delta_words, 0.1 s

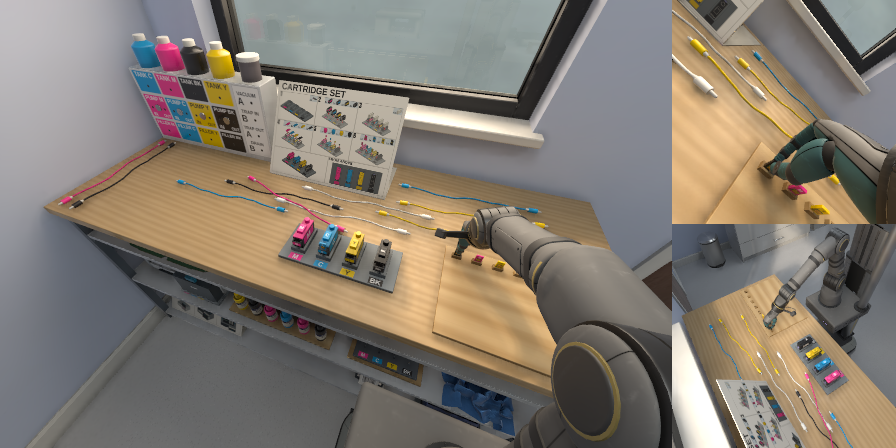R 307 511 410, 0 100 0, 43 0 90, 0, tips 13 35 104, 15 47 105, 5 37 57. Base. Camera 553, 0 72 70, 100 0 0

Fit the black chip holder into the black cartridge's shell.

R left 2 up 20t501507497i500492497m500500498
